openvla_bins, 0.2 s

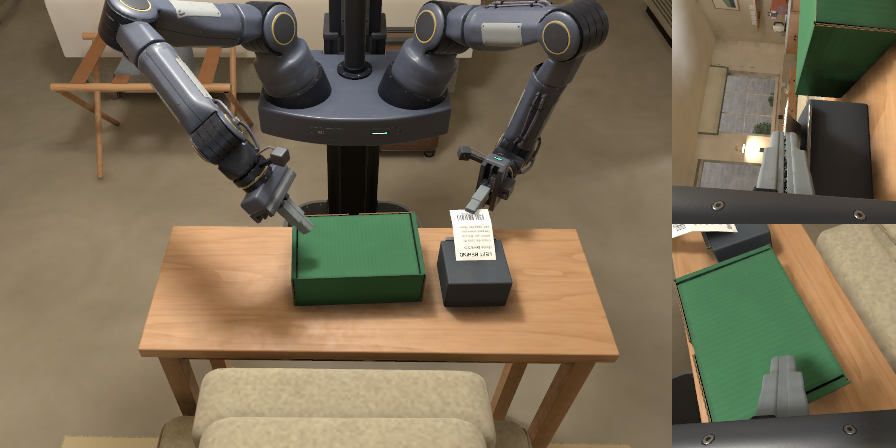R -58 3 1106, 64 66 39, -31 69 -65, 0. L 271 -29 1203, -55 61 -57, 1 69 72, 0. Base. Camera 958, -1 -69 -72

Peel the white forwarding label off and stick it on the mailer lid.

128 128 128 128 128 128 0 127 115 120 128 128 128 1 128 128 128
